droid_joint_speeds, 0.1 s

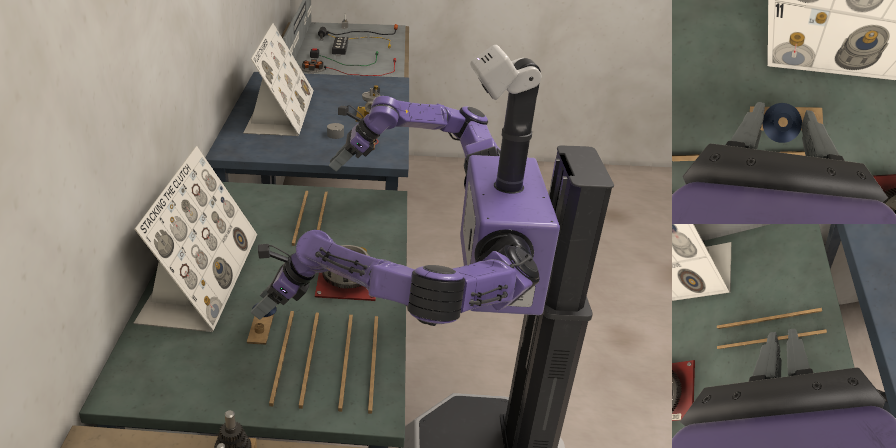R joints 158 92 44 132 50 92 14, 480 -343 156, 64 0 -77, 1 -100 0, 14. L joints 127 53 51 112 60 57 41, 596 214 72, 61 -10 -79, -16 -99 0, 53. Torso joints 615. Base. Camera 332 1481 1065, 7 -85 -52, -100 -8 1

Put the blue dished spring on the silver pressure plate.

[0.00, 0.00, 0.00, 0.00, 0.00, 0.00, 0.00, 0.85, 0.21, -0.09, 0.16, 0.51, 0.01, 0.16, 0.18, 0.53, 0.000, 0.000, 0.000, 0.00]
